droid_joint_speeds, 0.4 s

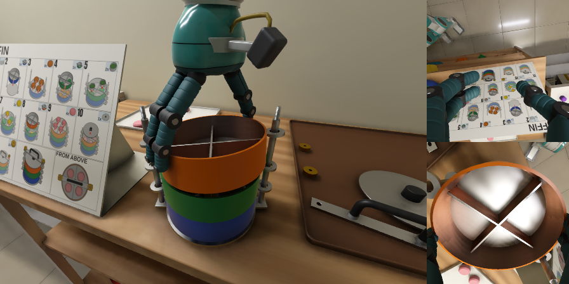R joints 95 44 -80 108 89 -82 -38, 413 -47 143, 5 1 -100, -53 85 -2, 126, tips 0 -83 140, 12 83 140, -12 83 140. L joints 132 84 -114 85 -62 92 70, 461 398 349, 0 -1 -100, 64 76 0, 49, tips 0 34 146, 12 -32 147, -12 -33 146. Torso joints 480. Base. Head -9 30. Camera 198 -15 259, 85 -14 -50, -16 -99 0

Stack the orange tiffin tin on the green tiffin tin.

[-0.02, -0.01, -0.01, -0.01, -0.02, 0.01, 0.00, 0.00, 0.000, -0.032, -0.009, 0.000, 0.026, -0.009, 0.000, 0.023, -0.009, 0.00, -0.01, 0.00, -0.01, 0.00, 0.00, 0.00, 0.61, 0.000, 0.000, 0.000, 0.000, 0.000, 0.000, 0.000, 0.000, 0.000, 0.000, 0.000, 0.000, 0.000, 0.00, 0.00]
